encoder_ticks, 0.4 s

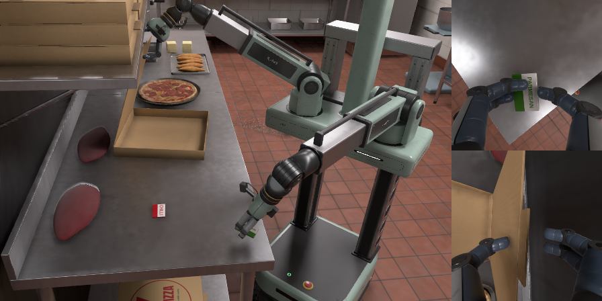R joints 56 118 136 23 -73 -15, 488 -666 356, 68 -35 -64, 47 -47 75, 50, tips 0 -34 131, 12 33 132, -12 33 132. L joints -6 91 221 24 -83 9, 706 -1 38, 8 -41 -91, -100 -7 -5, 23, tips 0 24 129, 12 -6 130, -12 -26 131. Torso joints 644. Camera 1465 472 845, -69 -50 -52, -61 79 4
2691,3389,136,2309,1216,1874,50,0,-34,131,12,33,132,-12,33,132,1976,3078,221,2318,1100,2146,23,0,24,129,12,-6,130,-12,-26,131,644

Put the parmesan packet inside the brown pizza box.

2690,3388,135,2307,1218,1874,50,0,-34,131,12,33,131,-12,33,131,1970,3091,221,2317,1089,2154,8,0,22,128,12,-6,130,-12,-21,129,644
